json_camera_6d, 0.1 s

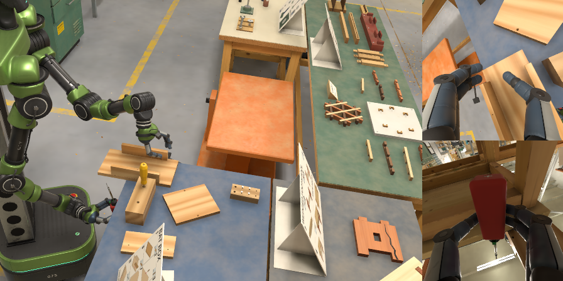R -424 306 1895, 97 -22 -11, -8 -71 70, 35, tips 0 -27 145, 12 25 146, -12 25 145. L -199 41 1777, 49 62 61, -60 75 -28, 35, tips 0 27 145, 12 -26 147, -12 -26 147. Base. Camera 2108, 9 -76 -64
{"right": {"position": [-0.424, 0.306, 1.895], "rotation": [0.235, 0.669, 0.706, -0.081, -0.710, 0.700], "gripper": 0.035, "thumb": [0.000, -0.027, 0.145], "index": [0.012, 0.025, 0.146], "middle": [-0.012, 0.025, 0.145]}, "left": {"position": [-0.199, 0.041, 1.777], "rotation": [0.630, 0.229, -0.742, -0.602, 0.748, -0.279], "gripper": 0.035, "thumb": [0.000, 0.027, 0.145], "index": [0.012, -0.026, 0.147], "middle": [-0.012, -0.026, 0.147]}, "base": [0.000, 0.000, 0.000]}

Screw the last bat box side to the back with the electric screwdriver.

{"right": {"position": [-0.416, 0.321, 1.950], "rotation": [0.107, 0.736, 0.669, -0.177, -0.648, 0.741], "gripper": 0.021, "thumb": [0.000, 0.005, 0.131], "index": [0.012, -0.003, 0.134], "middle": [-0.012, -0.003, 0.134]}, "left": {"position": [-0.234, 0.052, 1.765], "rotation": [0.783, 0.169, -0.599, -0.497, 0.749, -0.439], "gripper": 0.035, "thumb": [0.000, 0.027, 0.145], "index": [0.012, -0.026, 0.146], "middle": [-0.012, -0.026, 0.147]}, "base": [0.000, 0.000, 0.000]}
